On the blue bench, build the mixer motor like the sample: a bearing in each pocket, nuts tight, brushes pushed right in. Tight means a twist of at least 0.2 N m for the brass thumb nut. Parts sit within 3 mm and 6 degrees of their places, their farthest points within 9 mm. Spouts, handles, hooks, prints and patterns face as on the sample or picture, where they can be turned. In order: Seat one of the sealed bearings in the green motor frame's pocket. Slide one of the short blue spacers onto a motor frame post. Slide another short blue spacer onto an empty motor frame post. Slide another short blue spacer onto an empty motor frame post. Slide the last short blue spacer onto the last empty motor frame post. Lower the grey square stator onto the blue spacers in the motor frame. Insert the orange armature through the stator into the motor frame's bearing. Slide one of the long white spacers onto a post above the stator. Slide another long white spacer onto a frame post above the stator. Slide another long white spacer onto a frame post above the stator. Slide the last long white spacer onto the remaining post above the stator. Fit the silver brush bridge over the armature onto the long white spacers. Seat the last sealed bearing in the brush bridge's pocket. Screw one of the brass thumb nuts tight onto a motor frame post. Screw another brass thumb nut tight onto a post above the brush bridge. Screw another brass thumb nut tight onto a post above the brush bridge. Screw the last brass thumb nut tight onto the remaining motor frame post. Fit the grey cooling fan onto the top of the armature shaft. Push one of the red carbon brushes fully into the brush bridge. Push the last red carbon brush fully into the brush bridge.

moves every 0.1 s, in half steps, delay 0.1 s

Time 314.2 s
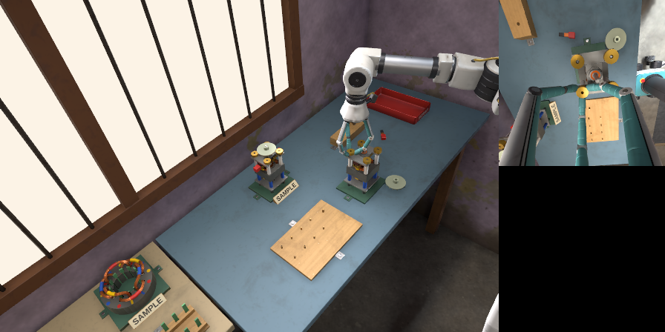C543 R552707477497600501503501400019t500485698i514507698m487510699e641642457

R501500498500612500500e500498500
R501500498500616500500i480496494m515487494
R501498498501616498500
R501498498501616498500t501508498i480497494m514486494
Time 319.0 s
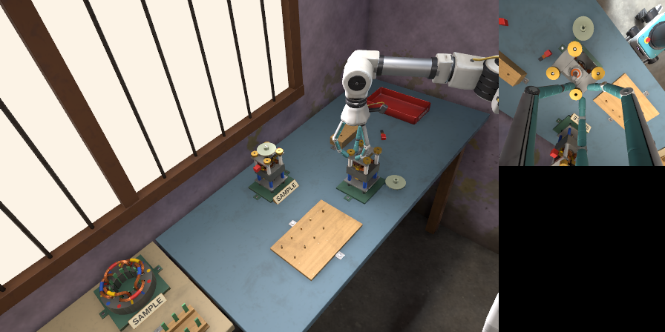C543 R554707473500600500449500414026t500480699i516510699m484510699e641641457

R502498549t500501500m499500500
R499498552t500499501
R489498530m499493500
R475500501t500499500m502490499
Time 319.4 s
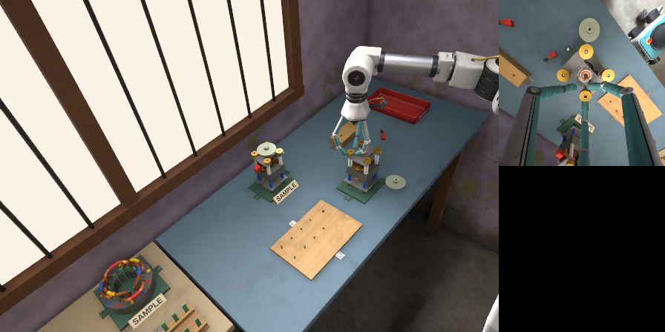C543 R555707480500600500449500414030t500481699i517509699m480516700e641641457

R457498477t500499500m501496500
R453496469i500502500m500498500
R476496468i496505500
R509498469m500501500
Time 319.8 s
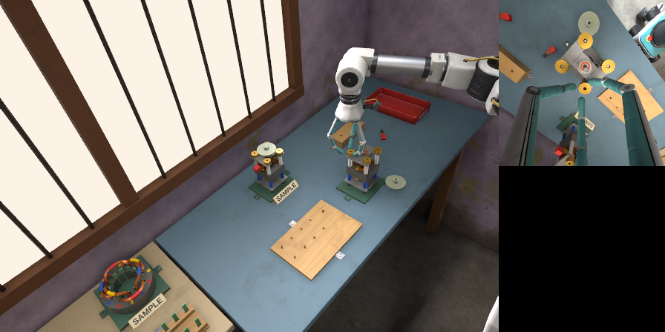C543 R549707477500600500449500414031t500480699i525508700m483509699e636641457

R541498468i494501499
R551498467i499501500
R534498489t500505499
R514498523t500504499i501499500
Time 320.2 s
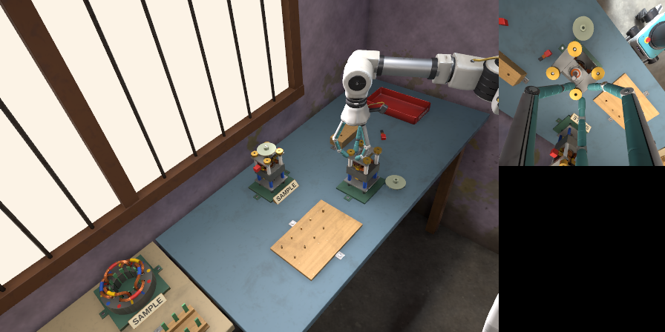C543 R554707473500600500449500414028t500479700i517511699m483510699e641641457

R502498549t500501500
R499498552
R489498530t500499500m499493500
R473498500m503490499
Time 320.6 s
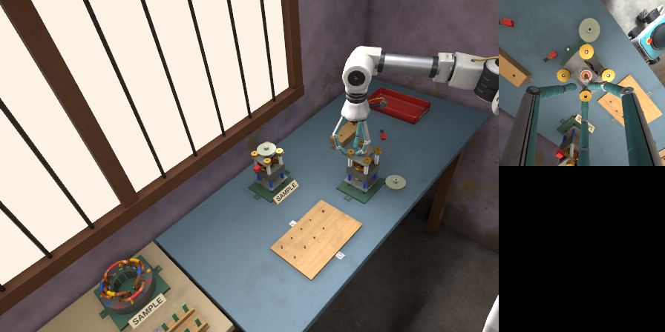C543 R555707480500600500449500414031t500481699i517510699m480516700e641642457

R457496477m501496499
R453496469m500498500
R478496468m499501500
R509496469i491503499
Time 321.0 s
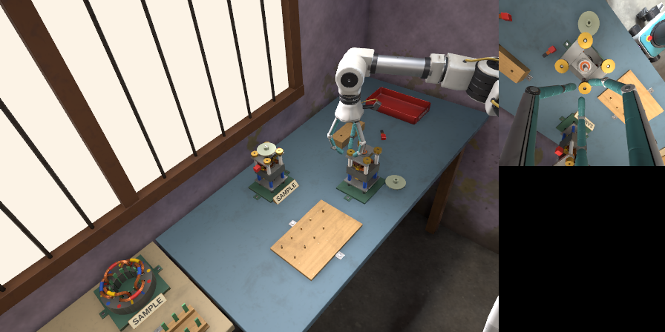C543 R549708477501600500449500414031t500480699i525509700m483509699e636642457

R541496468i495501499m500501500
R549496469i499501500e553496497
R534496489t500505499e534496498
R514496523t500504499i501500500
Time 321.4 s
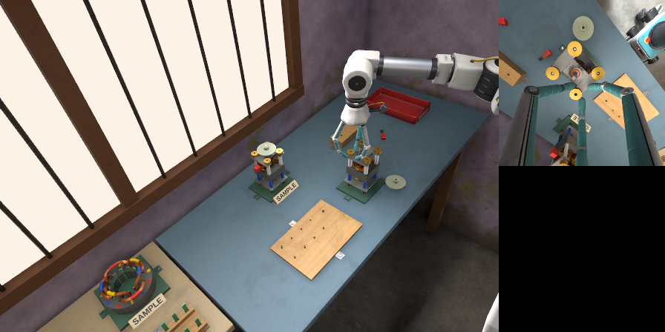C543 R554707473500600500449500414028t500479699i517511699m482511699e641642457

R502498549t500501500
R501498552m499496500
R489498530t500499500m499493499
R473500500t500499500m503490498
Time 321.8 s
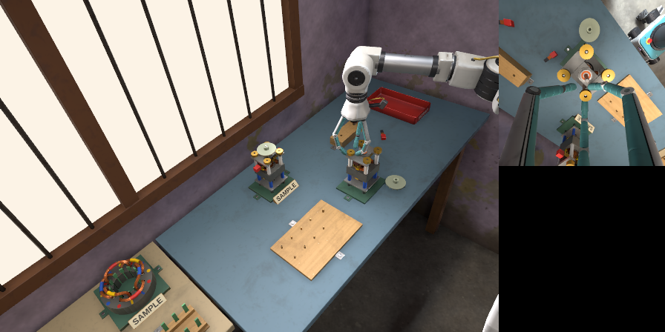C543 R555707480500600500449500414031t500480699i517511699m480515700e641641457

R455498476m501496499
R451496469m500499500
R478496468i495504500
R511496470i491503499
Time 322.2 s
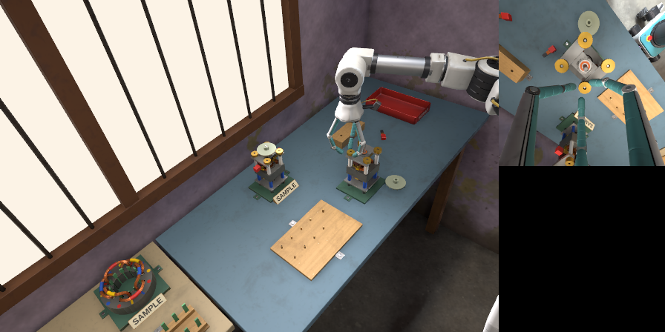C543 R549707477500600500449500414031t500480699i524510700m483509699e636641457

R541498468
R550498465t500502500i499500500
R536498469t500505499i501499500
hold
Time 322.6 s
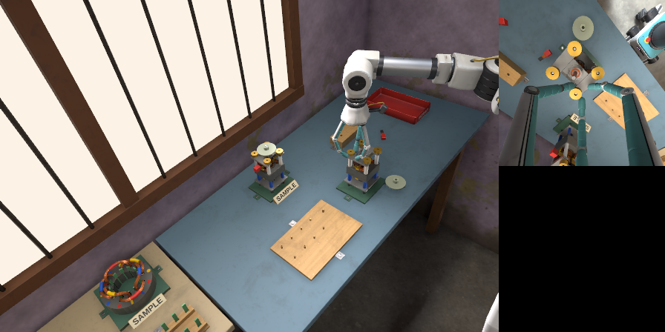C543 R554707472500600500449500414028t500478700i517511699m483510699e641641457

Rt500501500
hold
Rt500499500
R500496500
R499496518
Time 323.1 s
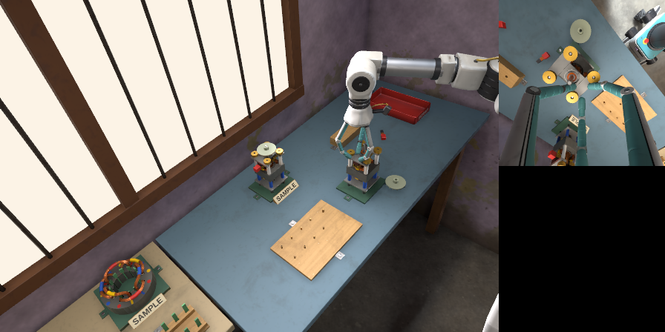C543 R555707471500600500448500414027t500480699i518510699m483510699e643641457

R497498537
R499498552
R501498552
R489498530m498493500
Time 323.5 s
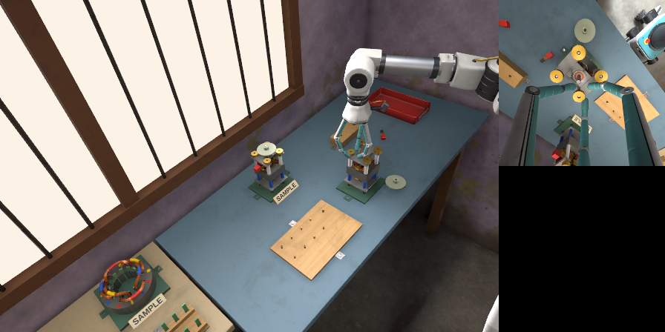C543 R555707476500600499449500414031t500479699i518510699m485519699e642642457

R475500501m502490499
R455498474m501496500
R453496469i499501500m500499500
R478496468
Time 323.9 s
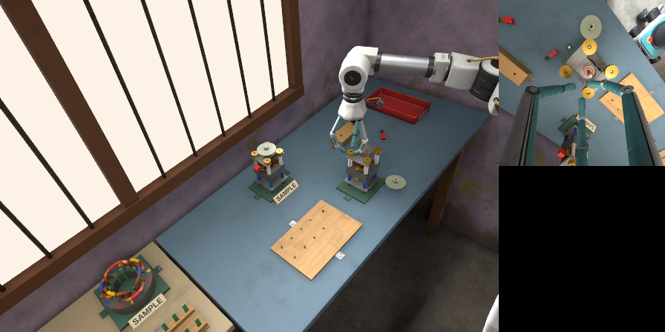C543 R552708479500600500449500414030t500479699i522505699m482509699e638642457

R511496470i491503499
R541496468i495501499
R549496469t500502500i499500500
R534496489t500505499
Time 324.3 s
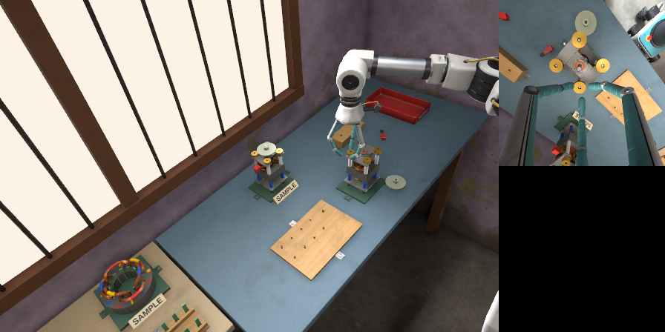C543 R551707475500600500449500414031t500475700i517510699m482510699e638642457

R514498523e511498499
R503498547t500501500
R499498552m499496500
R489498530t500499500m500493500
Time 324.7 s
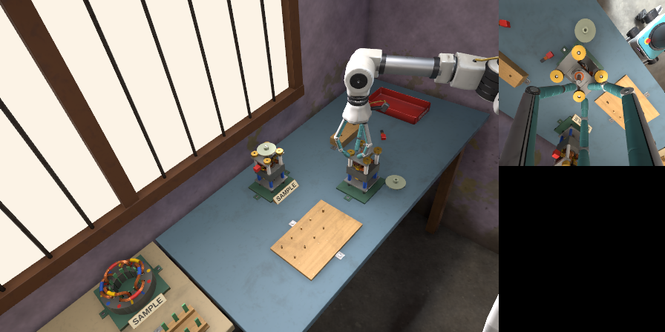C543 R555707476500600500449500414030t500480699i517510699m484519700e642641457

R475500501m503490499
R457498477m501497499
R451496469
R476496468m500501500
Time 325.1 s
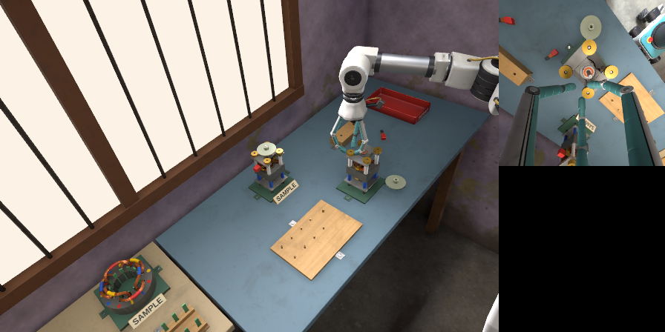C543 R552708479500600500449500414029t500479699i522506700m483509699e638641457

R509496469
R541498468i496501499
R551496469t500502500i499500500
R536498490t500505499
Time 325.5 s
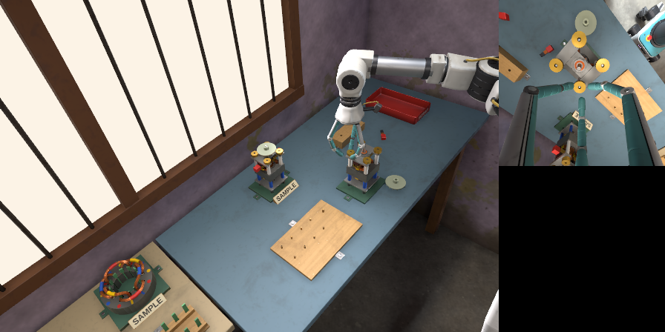C543 R551707475500600500449501414031t500475700i517511699m483510699e638641457

R514498523t500504500i501499500
R502498549t500501500
R499498552m499496500
R489498530t500499500m499493500
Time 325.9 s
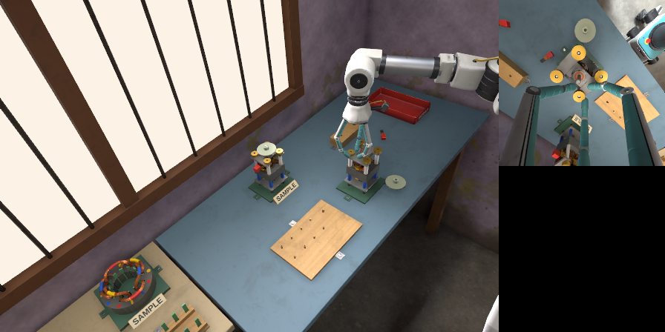C543 R555707476500600500449500414030t500480700i518510699m485519700e642642457

R475500501m502490498
R455498476m501496499
R450496471502496501500m500499500
R469496476502470501500e479494500
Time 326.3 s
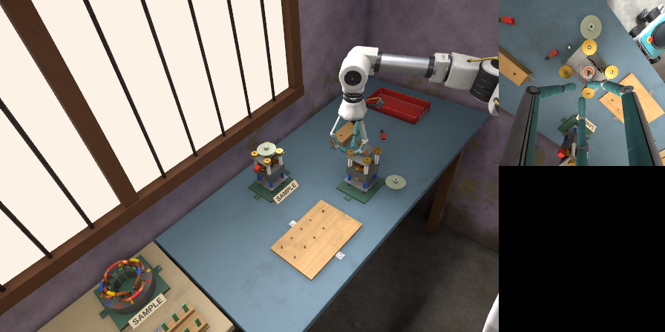C543 R552708479500600500449500414029t500480699i522505699m483509699e638642457

R496496484500436500500i492503499
R523496494500402500500i492502499
R534496498499388502500i493501499
R525498499499414502500
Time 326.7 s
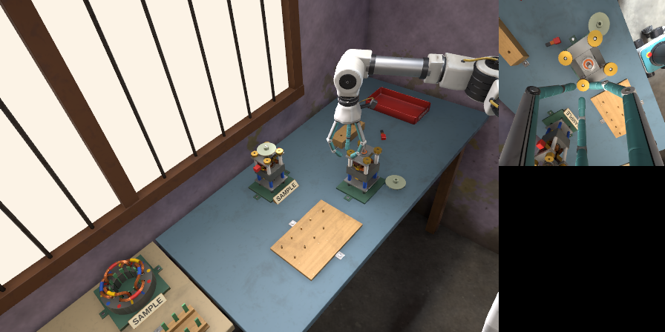C543 R549707476501600500477500403029t500480699i519512700m483510700e636641457

R513498498500454500500i498497499
R503498497i502498500
Ri503498501
Ri503499501
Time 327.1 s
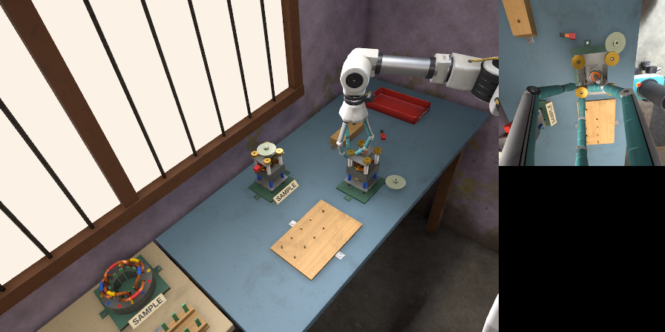C543 R553707477500600500515500401027t500480699i514511699m482510700e639642457

R499498498500500500500t500503500i499498500m503498500
Rt500502499i497498499m503498499
Rt500506498i491495497m509495497
R501498496t500510497i487492495m514492495
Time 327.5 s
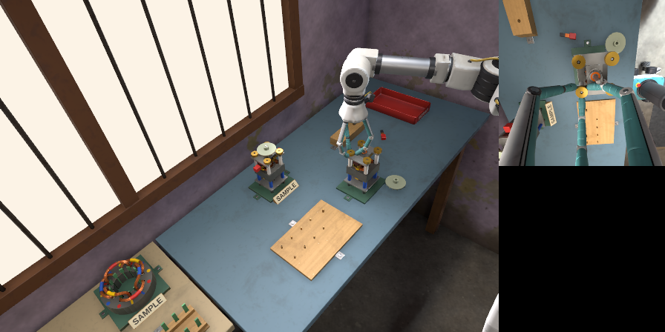C543 R553707477500600500515500401024t500482699i515509699m484510700e639642457

R501498496500506500500t500512497i484491494m517490494
R501498498500538500500t500508497i488493495m513492495
R501496498500576500500
R501496498500604500500t500508497i488493495m513491495
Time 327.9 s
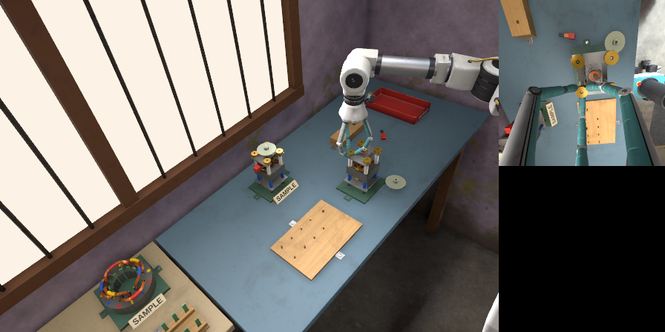C543 R553708477500600500510500400019t500484698i513507698m486510699e639642457

R501496498500614500500t500509497i485494495m513488494e500496500
R503496497501616498500t500510497i483494494m512486494
R503496497501616498500i482496494
R503496497500616500500m511484494
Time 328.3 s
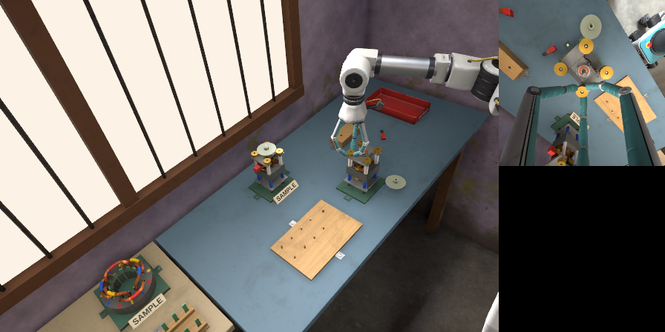C543 R552708477500600500448500415020t500484698i515505698m488512699e639641457

R501496498502610501500i483500495m512483493
R498496499502578501500i483503495m511481493
Ri481506495m508479494
Ri481508495m507477494
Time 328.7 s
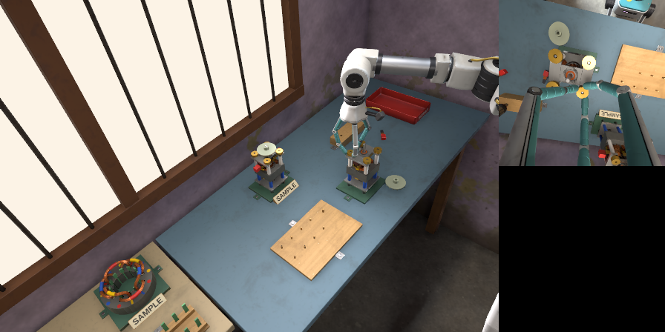C543 R553708476500600500407500462018t500486697i514501698m489514698e640641457

hold
hold
Rt500504499i492501498m505491498
R499494498500494500500t500501500i500499500m500501500
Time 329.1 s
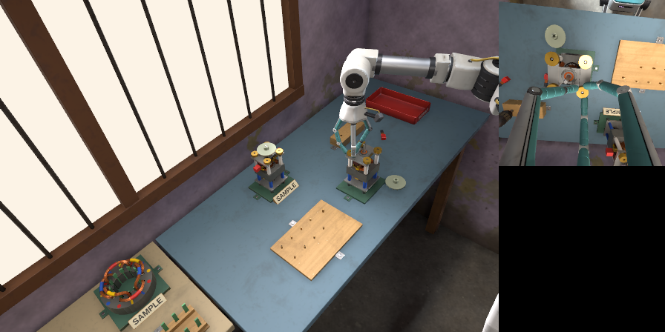C543 R553708476500600500406500467018t500486697i515501698m489513698e639641457

R499494498500462500500t500499500i501501500m499501500
R499496498500424500500t500498500m498500500e500500500
R499496498500398500500t500498500i501502500m498500500
R501498496500388500500t500497500i501502500m498501500
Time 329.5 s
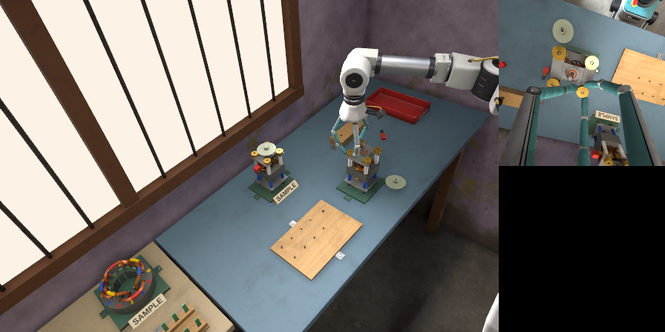C543 R553707477500600500418500443023t500484698i517502698m487515699e639641457

R501498496500386500500i502501500m498501500
R501498496500384500500
R499498496500384500500t500499500i502504500m498499500e500500500
R499496498500390500500t500497501i501506500m497498500
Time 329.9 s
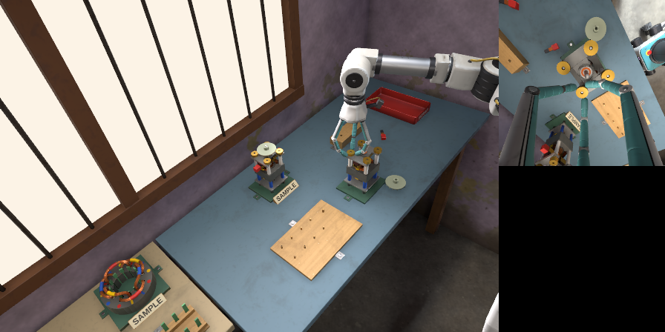C543 R553707477500600500473500404027t500481698i519503698m485516699e639642457

R499496498500422500500i501506501m496497501
Rt500497501i501504501
R501498496t500498501
R501498496i500502500m499499500
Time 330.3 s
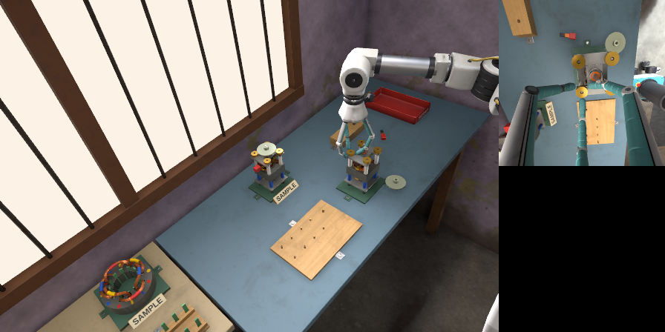C543 R553707477500600500516500401033t500478699i520510699m481513700e639641457

hold
Rt500502500i497499500m502498500
Rt500505500i496498500m504497500
Rt500505500m504497500
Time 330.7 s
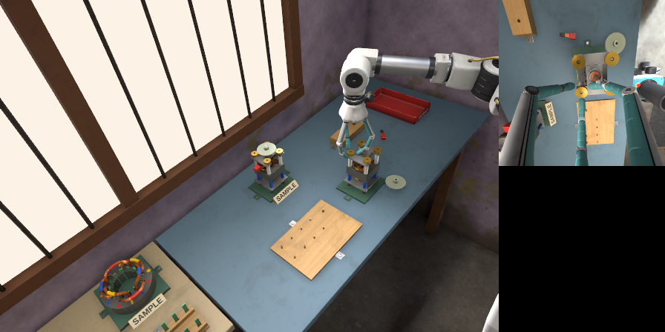C543 R553707477500600500516500401031t500478699i519511699m481511700e639642457

Rt500505500i496498500m504497500
R499498498500504500500t500502499i497498499m504498499
R501498498500530500500t500508497i489494496m512493495
R501498496500560500500t500510496i489493495m514492494
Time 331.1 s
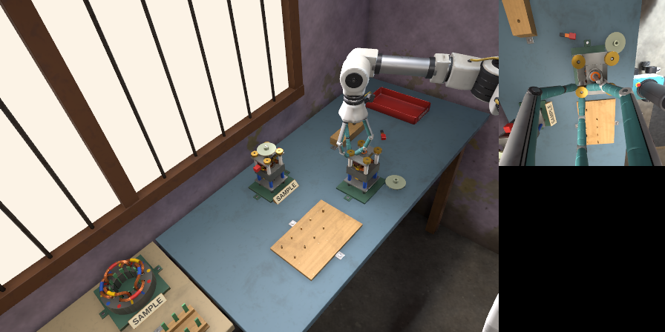C543 R553707477500600500514500401022t500483699i514508699m484509700e639642457

R501498496502584501500t500510496i488493495m514491494
R501496496502586501500t500512496i484493494m516488493
R501496498500562500500t500514496i480494493m518484492
Rt500514495i478496492m518481491
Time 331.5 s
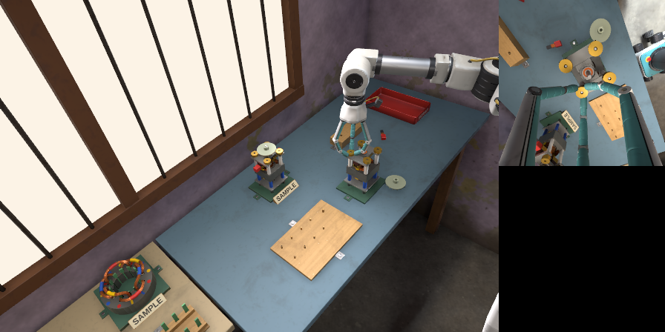C543 R553708477500600500469500405018t500485698i514503698m488512698e640642457

Rt500516494i474496491m519477489
Rt500518493i470496489m521474487
Rt500519493i468496488m522472486
Rm522471486
Ri468497488m521470486
Ri468498488m521469486
R501494496i467499488m520469486
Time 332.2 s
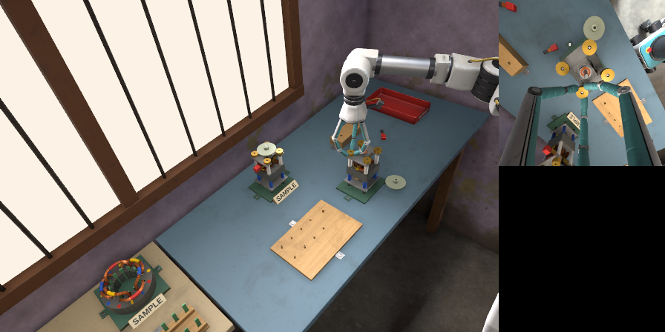C543 R553708477500600500461500408017t500486697i514503697m489512698e639642457

hold
Ri467500488m520468486
hold
Rt501519493i467501488m520467486
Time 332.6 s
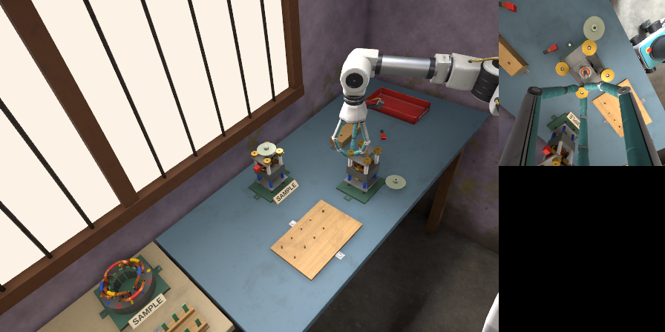C543 R553708477500600499462500408017t500486697i513504697m487512699e640642457

hold
R499494498502518501500t501519493i467502488m520467485
R499494498502550499500
R499494498501560498500
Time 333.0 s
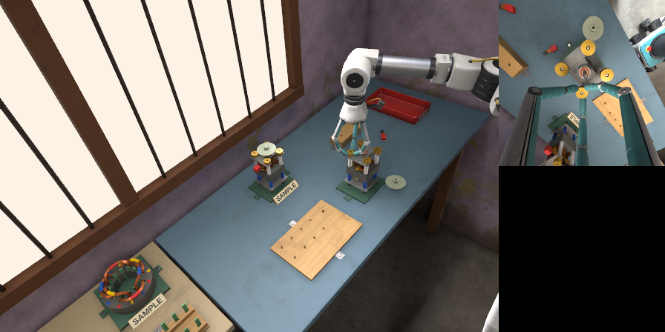C543 R553708477500600500457500410017t500486697i513505698m486511699e640642457

R498496499500544500500
Rt501518493i466503487m521466484
hold
hold
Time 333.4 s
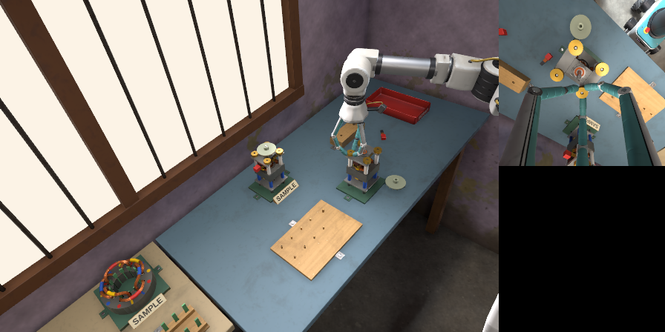C543 R553708476500600500438500422017t500486697i513505698m486511699e640642457

R498494499501538498500e498494499
R498494499501568498500
R498494499500566500500
R498494499502538501500
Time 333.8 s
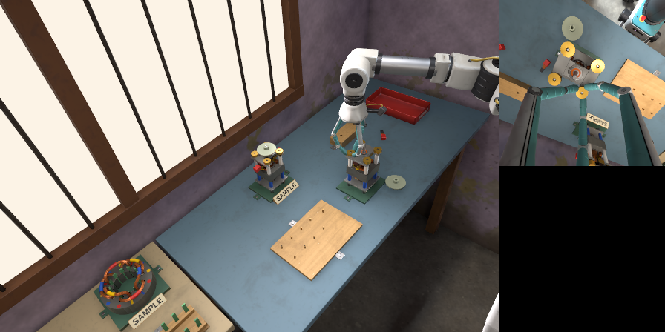C543 R553708476501600499422500437018t500486697i513504698m486511699e639641457

hold
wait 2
Rt501514496i475498492m520477489
R498490499t500505499i491501498m506491498
R498478499t500499500i500501500m499500500
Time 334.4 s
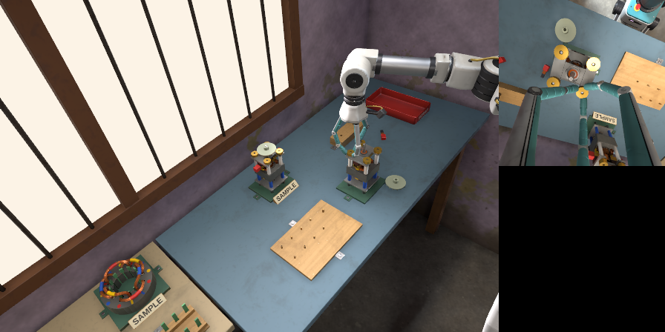C543 R553708476500600500417500445018t500486697i514503698m487512699e639641457

R501462498500500500500t500499500i500502500m497500500
R504446501500484500500t500498499i500502499
R509444505500464500500t500494500i504504500m495502500
R516454511500438500500t500492501i506506501m494501500
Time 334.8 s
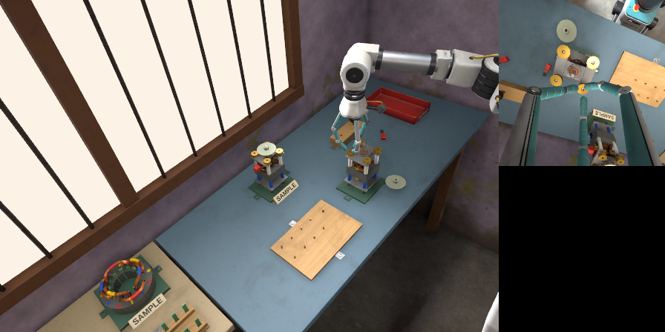C543 R553702477500600500418500443021t500485697i515504698m486513699e639639457

R519466514500420500500t500493502i505506502m494500501
R522480517500410500500i504504501m496499500
R522490519501406498500t500498501i502503501m498499500e518496497
R522496519501406498500
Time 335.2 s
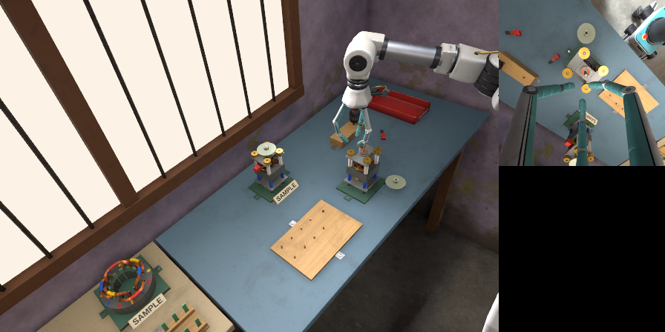C543 R556696480500600500449500414035t500476699i521511699m479513700e641638457

R522500517502404501500t500499500
R522504517500404500500
R522506519500404500500
R522506519500406500500
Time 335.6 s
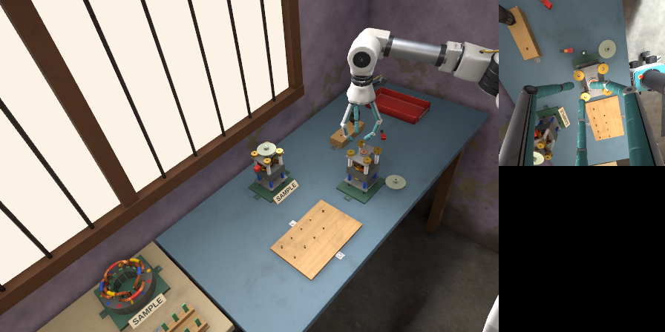C543 R560696483500600500504500400038t500475699i522513700m478513699e644638456

R520508516502410501500
R517526511502430501500
R510544507500452500500
R506552502500474500500
